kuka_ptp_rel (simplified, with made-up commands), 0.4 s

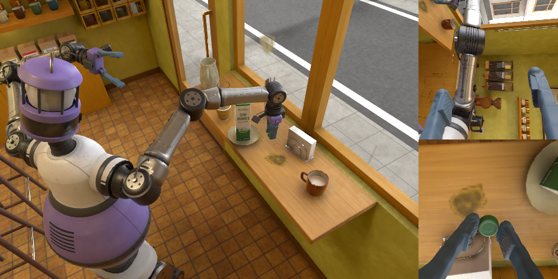R joints 106 1 110 57 66 82 2, 572 -531 132, 0 0 -100, 83 56 0, 25. L joints 119 44 -81 114 -27 30 -109, 349 -24 485, -3 -98 -17, 18 -18 97, 100. Torso joints 314. Camera -317 -719 1013, 62 34 -71, 41 -91 -9

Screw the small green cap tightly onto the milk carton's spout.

R: PTP_REL {A1 6.02, A2 -0.60, A3 2.93, A4 -2.38, A5 -6.68, A6 3.03, A7 -30.00}
R: GRIP(19.7)
